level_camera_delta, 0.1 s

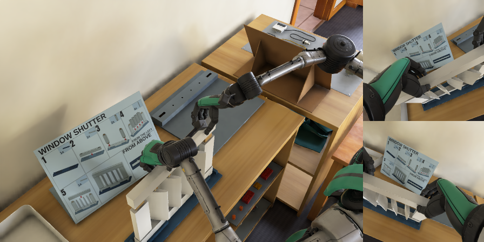R 60 877 804, -21 94 -27, -77 0 63, 22, tips 15 25 124, 21 62 125, 4 63 125, -12 63 121, -27 63 109. L -57 871 657, 10 99 14, 77 1 -63, 22, tips 15 -26 124, 21 -62 126, 4 -63 125, -12 -63 122, -28 -61 109. Base. Camera 1174, 0 72 69, 100 0 0

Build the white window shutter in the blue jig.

R499501499500501500485t504537485i499481493m500489495r500496499l502496499 L500499499500500499485t504464485i499520492m500508496r501506498l500502500
